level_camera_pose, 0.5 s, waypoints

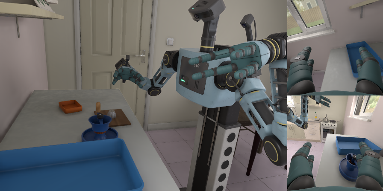R -56 249 964, 21 14 -97, -97 -12 -23, 112, tips 19 -66 131, 19 66 131, -19 66 131, -19 -66 131. L 155 72 442, -88 22 -41, -35 26 90, 112, tips 19 66 131, 19 -66 131, -19 -66 131, -19 66 131. Base. Camera 495, 2 31 95, 100 -7 0
R486562491521514403403488477112t500500500i500500500m500500500r500500500 L539518361412522459465526590112t500500500i500500500m500500500r500500500 B500500500

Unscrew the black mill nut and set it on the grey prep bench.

R486562492521513403403488477112 L538518362412522459465526590112 B499525513
